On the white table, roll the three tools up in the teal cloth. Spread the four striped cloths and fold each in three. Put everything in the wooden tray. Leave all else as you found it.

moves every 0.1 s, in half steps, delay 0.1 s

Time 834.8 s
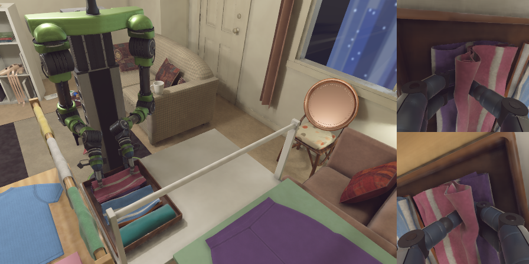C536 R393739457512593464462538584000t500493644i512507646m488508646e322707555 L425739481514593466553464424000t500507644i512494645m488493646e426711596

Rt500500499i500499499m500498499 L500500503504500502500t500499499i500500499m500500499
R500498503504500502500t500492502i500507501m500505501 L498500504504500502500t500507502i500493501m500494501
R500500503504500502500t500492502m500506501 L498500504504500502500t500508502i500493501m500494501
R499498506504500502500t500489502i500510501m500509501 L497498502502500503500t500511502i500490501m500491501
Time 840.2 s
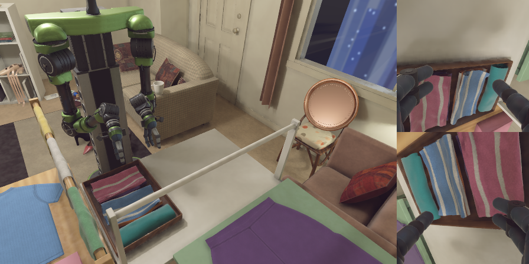C536 R422703468522587457462549578079t500452646i512547647m488547647e337711536 L457702494524587457557452434079t500549646i512453647m488452647e427711602

R535482508495496494500t500495499i500505499m500506499 L539482510493496495500t500505500i500495500m500495500
R535482508495496494500t500495499i500505499m500505499 L539482510492496493500t500505500i500495500m500495500
R533482507493496495500t500495500i500505500m500505500 L536482510495496494500t500505500i500495500m500495500
R533482507493496495500i500504500 L537484511495496494500t500505499i500495499m500495499
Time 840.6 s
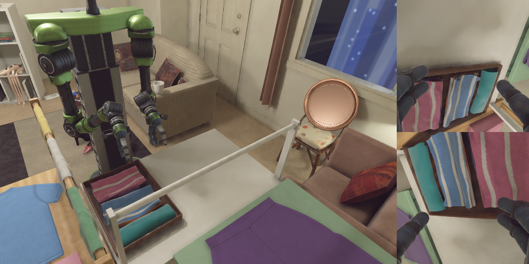C536 R427700469525585455462552576090t500446645i512552647m488553647e340711535 L463700495526585455557449436089t500554646i512447647m488447647e427711602

R532484508493494495500t500495500i500505500m500505500 L536482510493496495500t500505499i500495499m500495499
R532484508494494492500i500504500 L537484511492496493500t500505500i500495500m500495500
R532484508492496493500t500495500i500505500m500505500 L536484510492496493500t500505500i500495500m500495500
R532484508492496493500i500504500m500504500 L534484511492496493500t500503500i500497500m500497500
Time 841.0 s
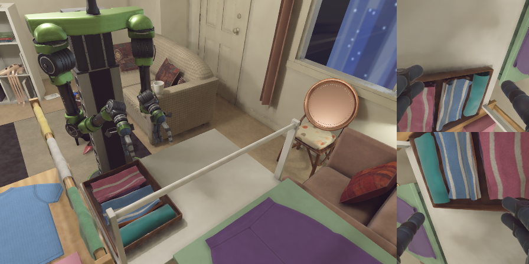C536 R433697470530583452461556573102t500440645i512559647m488558647e343711534 L470696497530583452557444440103t500561645i512440647m488440647e427711603

R532484508493496495500t500495500i500505500m500505500 L533486510493496495500t500504500i500496500m500496500
R532484508495496494500i500504500m500504500 L533486510493496495500t500504500i500496500m500496500
R529484508495496494500t500495500i500505500m500505500 L533488510493496495500t500505500i500495500m500495500
R529486508493496495500i500504500m500504500 L533486510493496495500m500496500
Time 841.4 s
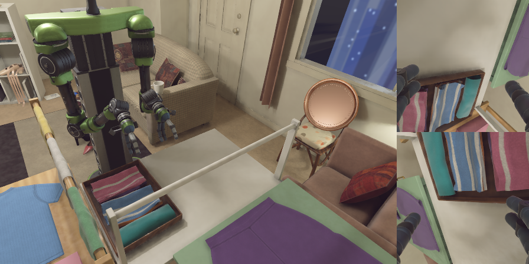C536 R438694471533580450462560570113t500435645i512564647m488564647e346711533 L475694498534580450557441443113t500566645i512435647m488436647e427711604

R527488509493496495500t500495500i500505500m500505500 L532488511493496495500t500504500i500495500m500495500
R527488509493496495500i500504500m500504500 L532488511493496495500t500504500
R527488509494496492500t500495500i500505500m500505500 L530490512492496493500t500505500i500495500m500496500
R526488507494494492500 L529490510494496492500m500497500
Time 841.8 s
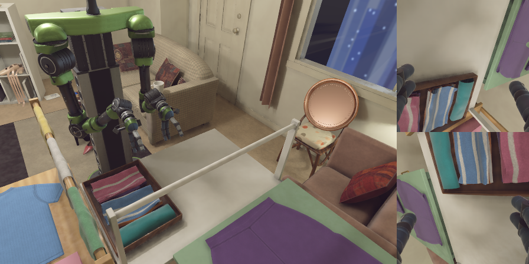C536 R443692472536577448462563567125t500429645i512570647m488570647e349711533 L481691500537577448556437446125t500571645i512430646m488430647e426711604

R522490505t500497500i500503500m500503500 L523492510495496494500t500503500i500497500m500497500
R517492505495496497500i500501500 L518494506496496495500
L511496504
hold
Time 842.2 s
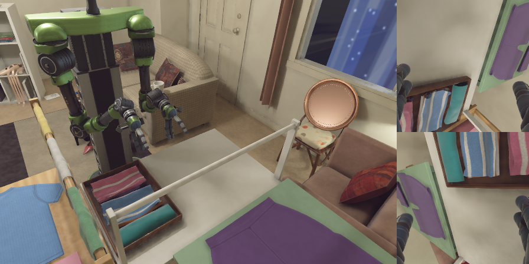C536 R447690473540575447462566565126t500425645i512574647m488574647e350711532 L485690501540575447555434449126t500575645i512426646m488426646e426711605

hold
L498502501
hold
hold
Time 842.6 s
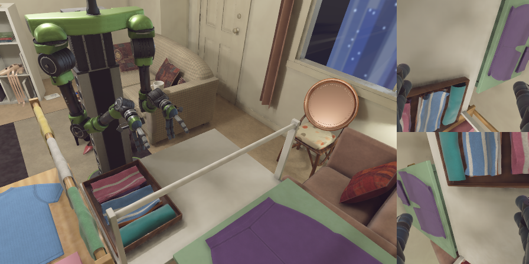C536 R447690473540574446462567564126t500425645i512574647m488574647e350711532 L485690501541574447555434450126t500575645i512426646m488426646e426711605

hold
hold
hold
hold
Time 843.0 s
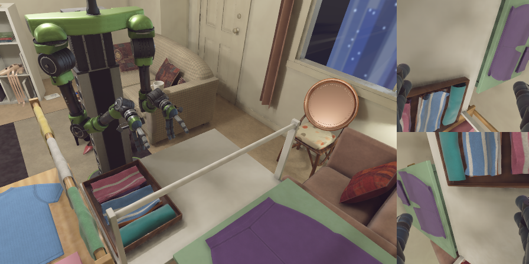C536 R447690473540574446462567564126t500425645i512574647m488574647e350711532 L485690501541574447555434450126t500575645i512426646m488426646e426711605

hold
hold
hold
hold
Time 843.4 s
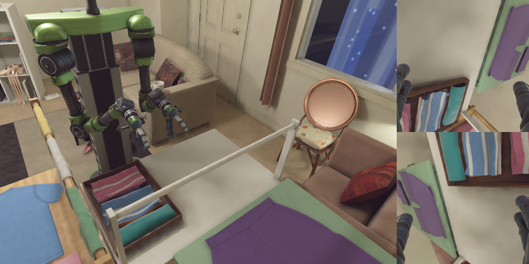C536 R447690473540574446462567564126t500425645i512574647m488574647e350711532 L485690501541574447555434450126t500575645i512426646m488426646e426711605

done
